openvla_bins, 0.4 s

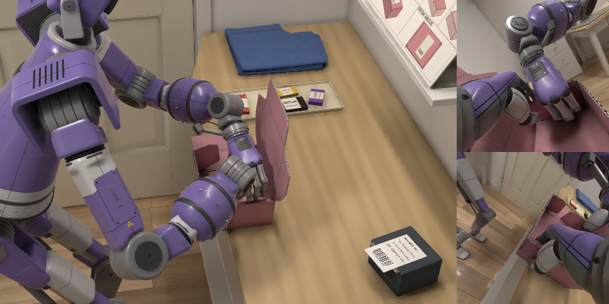R -13 171 1822, 3 87 50, -20 -48 85, 4, tips 15 37 123, 21 56 125, 5 56 124, -13 56 122. L 47 100 1813, 16 94 30, -33 -23 91, 28, tips 15 -26 124, 21 -71 126, 4 -67 126, -13 -68 121. Base. Camera 2023, 0 -79 -61

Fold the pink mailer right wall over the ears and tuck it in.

129 127 128 128 128 128 0 127 112 135 128 134 130 128 133 130 128 129 128 129 125 122 128 128 128 28 128 128 128 128 130 127 128 128 128 128 128 128 128 128 128
